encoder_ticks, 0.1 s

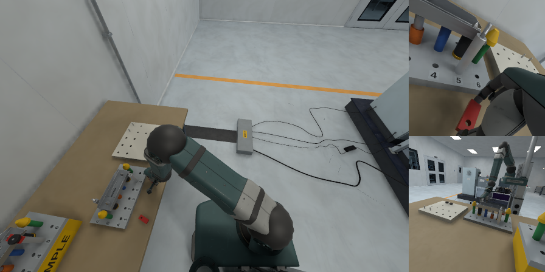R joints -59 58 109 -25 12, 318 475 42, -10 9 -99, 65 76 0, 32, tips 15 14 124, 15 78 126, 7 44 67. Torso joints 775. Base. Head 0 54. Camera 13 173 898, 59 0 -81, 0 -100 0
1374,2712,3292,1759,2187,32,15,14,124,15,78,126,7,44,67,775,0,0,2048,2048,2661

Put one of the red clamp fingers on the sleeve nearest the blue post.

1386,2650,3305,1807,2186,17,15,25,123,16,67,124,7,44,65,776,0,0,2048,2048,2661
